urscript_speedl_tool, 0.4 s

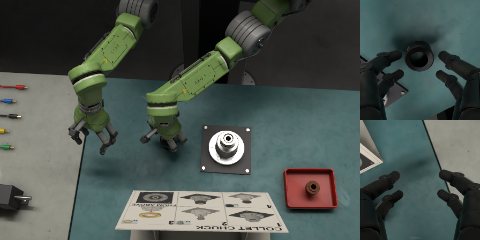R -286 1151 396, -12 94 -32, -91 3 42, 60, tips 19 -38 146, 18 38 147, -18 38 146, -18 -38 147. L -78 1251 447, 0 100 0, -66 0 75, 56, tips 19 36 146, 18 -36 146, -18 -36 146, -18 37 146. Base. Camera 2175, -3 93 37, 100 3 0

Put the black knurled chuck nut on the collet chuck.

speedl(in_tool([0.000, 0.000, 0.000, 0.00, 0.00, 0.00]), a=5) # right
rq_move(131) # right
set_thumb([0.000, 0.000, 0.000]) # right
set_index([0.000, 0.000, 0.000]) # right
set_middle([0.000, 0.000, 0.000]) # right
set_ring([0.000, 0.000, 0.000]) # right
speedl(in_tool([-0.001, -0.001, 0.065, 0.00, 0.00, 0.00]), a=5) # left
rq_move(141) # left
set_thumb([0.000, 0.000, 0.000]) # left
set_index([0.000, 0.000, 0.000]) # left
set_middle([0.000, 0.000, 0.000]) # left
set_ring([0.000, 0.000, 0.000]) # left
set_base([0.000, 0.000, 0.000])
